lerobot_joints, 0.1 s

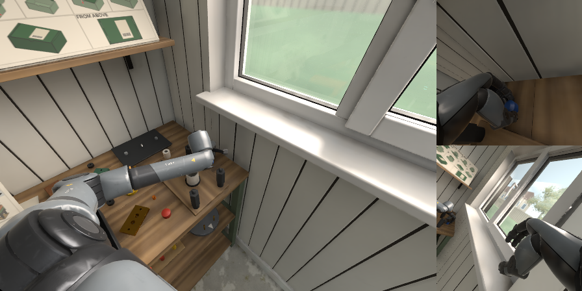R joints -33 64 77 118 133 -76 -28, 363 -441 445, 43 37 -82, 64 52 57, 44, tips 16 16 123, 26 76 124, 6 77 125, -13 40 66. L joints 17 56 -35 101 22 -64 67, 598 354 19, 0 -1 -100, -92 -40 0, 21, tips 17 -26 123, 25 -63 124, 6 -64 124, -13 -40 63. Torso joints 705. Base. Head 30 42. Camera 123 42 616, 64 37 -67, 50 -87 0
{"right_j1.pos": -32.9, "right_j2.pos": 63.6, "right_j3.pos": 77.5, "right_j4.pos": 117.6, "right_j5.pos": 132.5, "right_j6.pos": -76.5, "right_j7.pos": -28.1, "right_grip.pos": 46, "right_thumb_x.pos": 16.1, "right_thumb_y.pos": 16.3, "right_thumb_z.pos": 123.0, "right_index_x.pos": 26.2, "right_index_y.pos": 76.3, "right_index_z.pos": 124.2, "right_middle_x.pos": 5.6, "right_middle_y.pos": 77.0, "right_middle_z.pos": 124.6, "right_ring_x.pos": -13.1, "right_ring_y.pos": 40.4, "right_ring_z.pos": 66.3, "left_j1.pos": 16.7, "left_j2.pos": 56.4, "left_j3.pos": -34.6, "left_j4.pos": 100.8, "left_j5.pos": 22.3, "left_j6.pos": -63.7, "left_j7.pos": 66.6, "left_grip.pos": 22, "left_thumb_x.pos": 16.5, "left_thumb_y.pos": -26.1, "left_thumb_z.pos": 123.0, "left_index_x.pos": 25.0, "left_index_y.pos": -63.1, "left_index_z.pos": 124.2, "left_middle_x.pos": 5.6, "left_middle_y.pos": -64.1, "left_middle_z.pos": 124.1, "left_ring_x.pos": -13.2, "left_ring_y.pos": -40.3, "left_ring_z.pos": 63.4, "t1.pos": 704.6, "forward.pos": 0.0, "left.pos": 0.0, "turn_left.pos": 0.0, "pan.pos": 29.9, "tilt.pos": 42.0}

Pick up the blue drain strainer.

{"right_j1.pos": -32.9, "right_j2.pos": 63.6, "right_j3.pos": 77.5, "right_j4.pos": 117.6, "right_j5.pos": 132.5, "right_j6.pos": -76.5, "right_j7.pos": -28.1, "right_grip.pos": 46, "right_thumb_x.pos": 15.7, "right_thumb_y.pos": 15.6, "right_thumb_z.pos": 123.0, "right_index_x.pos": 26.7, "right_index_y.pos": 77.1, "right_index_z.pos": 124.1, "right_middle_x.pos": 5.6, "right_middle_y.pos": 77.6, "right_middle_z.pos": 124.1, "right_ring_x.pos": -13.4, "right_ring_y.pos": 41.1, "right_ring_z.pos": 65.6, "left_j1.pos": 16.8, "left_j2.pos": 57.0, "left_j3.pos": -34.0, "left_j4.pos": 101.8, "left_j5.pos": 23.0, "left_j6.pos": -64.6, "left_j7.pos": 66.4, "left_grip.pos": 7, "left_thumb_x.pos": 19.7, "left_thumb_y.pos": -55.8, "left_thumb_z.pos": 112.3, "left_index_x.pos": 24.0, "left_index_y.pos": -48.4, "left_index_z.pos": 118.6, "left_middle_x.pos": 5.6, "left_middle_y.pos": -49.5, "left_middle_z.pos": 118.0, "left_ring_x.pos": -13.2, "left_ring_y.pos": -40.3, "left_ring_z.pos": 61.1, "t1.pos": 704.7, "forward.pos": 0.0, "left.pos": 0.1, "turn_left.pos": 0.0, "pan.pos": 29.9, "tilt.pos": 42.0}
